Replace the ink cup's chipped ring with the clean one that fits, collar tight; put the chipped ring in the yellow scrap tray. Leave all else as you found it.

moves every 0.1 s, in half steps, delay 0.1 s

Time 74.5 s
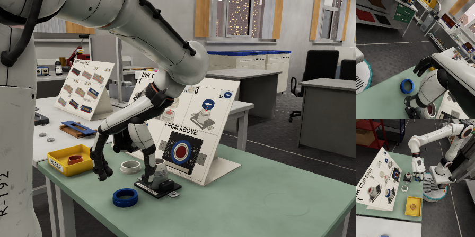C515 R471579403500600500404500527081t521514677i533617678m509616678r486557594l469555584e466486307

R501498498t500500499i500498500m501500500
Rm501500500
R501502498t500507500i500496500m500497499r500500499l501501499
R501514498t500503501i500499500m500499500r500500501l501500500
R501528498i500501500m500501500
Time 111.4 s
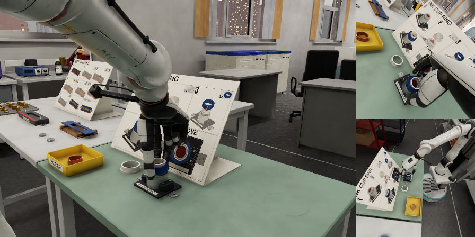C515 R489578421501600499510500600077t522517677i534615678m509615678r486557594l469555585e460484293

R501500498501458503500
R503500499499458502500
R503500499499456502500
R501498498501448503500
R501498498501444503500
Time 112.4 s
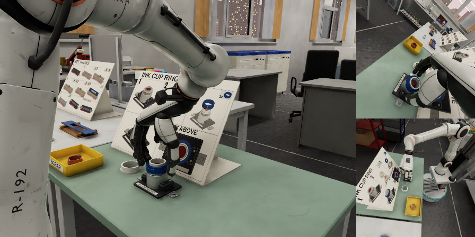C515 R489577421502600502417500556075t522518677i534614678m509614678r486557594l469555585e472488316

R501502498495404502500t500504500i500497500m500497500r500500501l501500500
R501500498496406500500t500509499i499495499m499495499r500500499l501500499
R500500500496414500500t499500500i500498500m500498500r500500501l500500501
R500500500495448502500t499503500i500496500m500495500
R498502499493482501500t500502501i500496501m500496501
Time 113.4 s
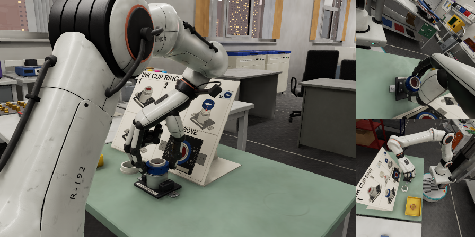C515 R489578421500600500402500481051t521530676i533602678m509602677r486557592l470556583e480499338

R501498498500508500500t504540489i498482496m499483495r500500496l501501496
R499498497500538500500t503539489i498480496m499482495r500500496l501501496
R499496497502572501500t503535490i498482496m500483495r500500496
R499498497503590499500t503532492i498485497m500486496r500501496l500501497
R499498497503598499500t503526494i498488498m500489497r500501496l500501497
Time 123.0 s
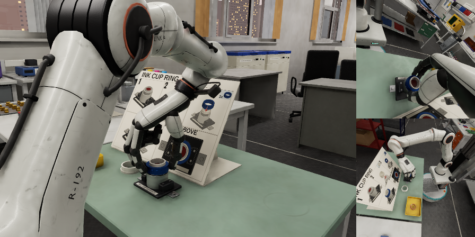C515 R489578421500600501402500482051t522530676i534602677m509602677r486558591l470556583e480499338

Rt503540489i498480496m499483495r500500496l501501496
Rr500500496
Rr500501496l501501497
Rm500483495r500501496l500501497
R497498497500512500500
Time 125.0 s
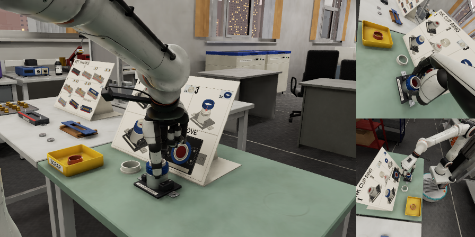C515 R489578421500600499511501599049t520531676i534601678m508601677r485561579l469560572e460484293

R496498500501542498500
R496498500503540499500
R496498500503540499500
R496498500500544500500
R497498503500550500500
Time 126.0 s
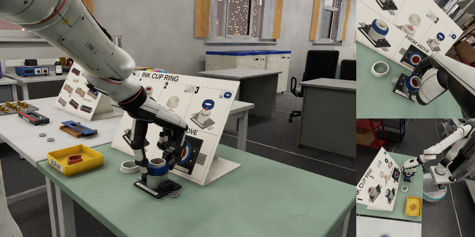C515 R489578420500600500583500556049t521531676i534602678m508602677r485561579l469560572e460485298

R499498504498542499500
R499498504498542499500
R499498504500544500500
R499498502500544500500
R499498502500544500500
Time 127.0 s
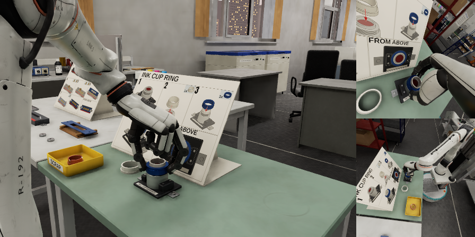C515 R489578421500600500600500496049t517532676i534601678m508603678r485561579l469560572e459488317

hold
hold
hold
R501498498500500500500t511532491i497484496m500484495
R500498500500496500500t504512498i499494499m500494499
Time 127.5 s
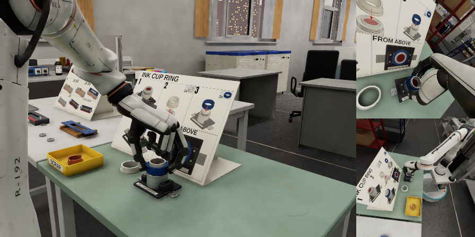C515 R489578421500600500600500502049t521532676i534602678m509603678r485561579l469560572e459487315

R500498500t499500500i500501500m500501500l500500501
Rt499499500i500501500m500501500l500500501
Rt500499500i500501500m500502500l501500500
R501500498500500500500t501498500i500502500m500502500l501500500
Rt501495500i500505500m500504500r500499501l501499501
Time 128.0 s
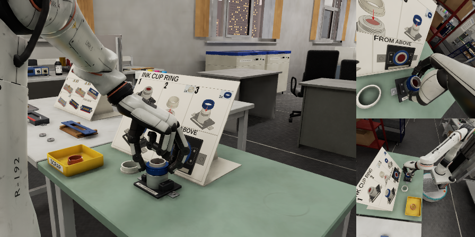C515 R489578421500600500600500502055t519529676i534604678m508606678r485561579l469560572e459487315

R501498498t501492500i499507500m500507500r500498506l501497504
Rt501495500i499504500m500505500r500498505l502496506
Rm500501500r500498509l501498507
hold
R501496498t501498500i500503500m500501500r500501505l500500502
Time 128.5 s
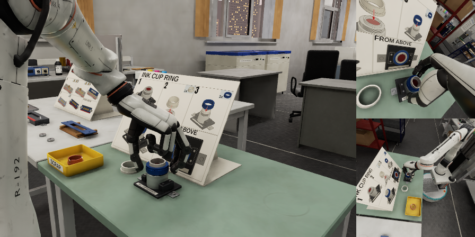C515 R489578421500600500600500502067t521522676i533610678m508611678r486558590l469556581e459487315

R501476498t501495500i500505500m500505500r500500503l501500502
R501452496r500500503l501500502
R500428489l501500503
R497418480503500499500r500499502
R495430470515500500500
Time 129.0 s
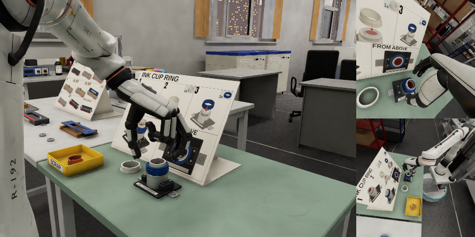C515 R488565419501600501600499502076t522518676i534615678m509616678r486558593l470556584e459486310

R493454463525502502500l500500501
R493466454532504502500
R492468449532504502500
R492470445532504502500
R491472447530504501500
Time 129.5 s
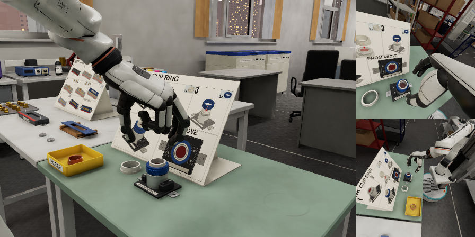C515 R486554409500596529600500500076t522518676i534615678m509616678r486557594l469556585e461485283

R493480458523502501500
R496486473514502502500
R499494487506502500500
hold
hold
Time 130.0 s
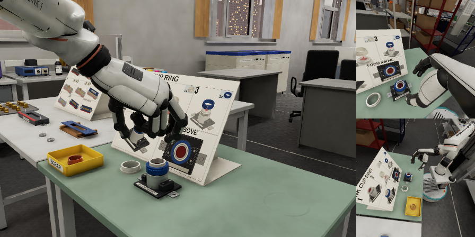C515 R485551403500591541600500498076t522518676i534615678m509616678r486557594l469556585e463488270

hold
hold
hold
hold
hold
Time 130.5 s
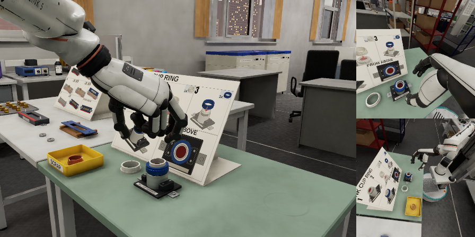C515 R485551403500591541600501498076t522518676i534615678m509616678r486557594l469556585e463488270

hold
hold
hold
hold
hold
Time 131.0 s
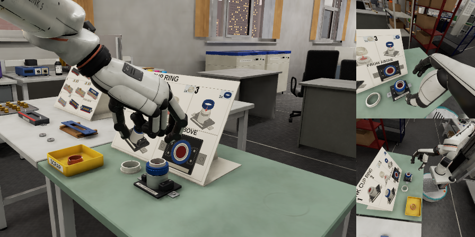C515 R485551403500591541600501498076t522518676i534615678m509616678r486557594l469556585e463488270

done
